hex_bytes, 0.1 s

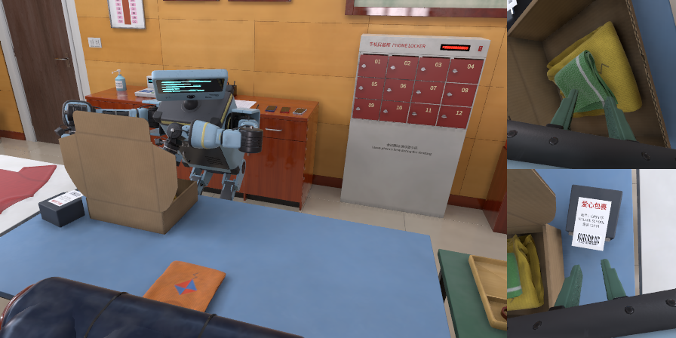R -711 592 1342, -5 95 -30, -99 0 15, 29. L -390 653 1354, -40 87 -31, 69 50 52, 40. Base. Camera 1536, 0 41 91, 100 -1 0

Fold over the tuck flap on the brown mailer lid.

800800800800800800BBA8018017F7800800800A23800800800
